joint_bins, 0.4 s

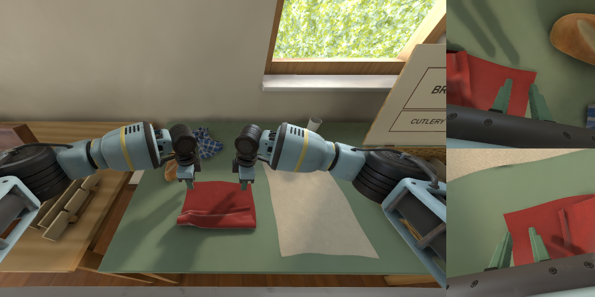R joints 100 21 -88 89 80 -88 -23, 498 -76 36, -8 0 -100, -100 1 8, 30. L joints 103 28 -92 92 82 -85 -25, 503 123 36, -7 1 -100, 100 1 -7, 30. Torso joints 421. Base. Head 0 45. Camera 188 0 531, 71 0 -70, 0 -100 0

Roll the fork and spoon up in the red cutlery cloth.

127 128 126 129 117 135 130 69 130 128 122 127 120 139 129 69 127 128 128 128 128 128
